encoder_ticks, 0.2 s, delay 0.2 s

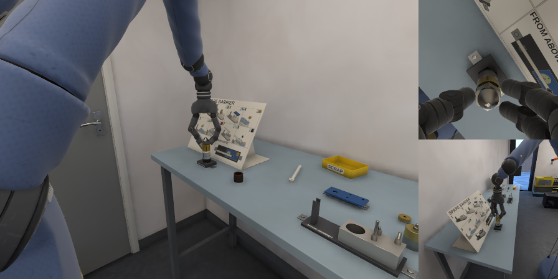R joints 144 -8 -143 97 -23 47 -119, 740 132 118, 0 0 -100, 73 -69 0, 30, tips 0 -28 176, 15 25 178, -15 25 178. Torso joints 534. Base. Camera 141 -574 389, 63 72 -28, 74 -67 -3
3687,1961,416,3152,1785,2579,690,30,0,-28,176,15,25,178,-15,25,178,534,0,0,2048

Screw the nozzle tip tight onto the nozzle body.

3672,1979,445,3150,1735,2573,671,22,0,-25,176,15,18,178,-15,18,178,533,0,0,2048
